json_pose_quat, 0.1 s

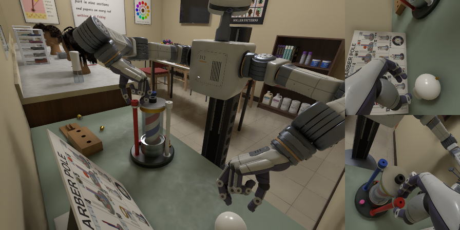R 588 -9 250, 0 0 -100, -80 60 0, 29, tips 15 25 124, 24 69 125, 6 68 125, -10 40 66, -22 39 59. L 619 392 134, 36 13 -92, -33 94 1, 33, tips 15 -23 124, 23 -71 125, 6 -71 125, -10 -40 66, -21 -39 59. Base. Camera 932 446 470, -69 -58 -44, -66 75 5
{"right": {"position": [0.588, -0.009, 0.250], "rotation": [0.000, -0.448, 0.894, 0.001], "gripper": 0.029, "thumb": [0.015, 0.025, 0.124], "index": [0.024, 0.069, 0.125], "middle": [0.006, 0.068, 0.125], "ring": [-0.010, 0.040, 0.066], "little": [-0.022, 0.039, 0.059]}, "left": {"position": [0.619, 0.392, 0.134], "rotation": [0.194, -0.166, 0.966, 0.036], "gripper": 0.033, "thumb": [0.015, -0.023, 0.124], "index": [0.023, -0.071, 0.125], "middle": [0.006, -0.071, 0.125], "ring": [-0.010, -0.040, 0.066], "little": [-0.021, -0.039, 0.059]}, "base": [0.000, 0.000, 0.000]}

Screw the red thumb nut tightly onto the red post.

{"right": {"position": [0.589, -0.009, 0.251], "rotation": [0.001, -0.450, 0.893, -0.001], "thumb": [0.015, 0.025, 0.125], "little": [-0.021, 0.039, 0.059]}, "left": {"gripper": 0.034, "thumb": [0.016, -0.022, 0.124]}}
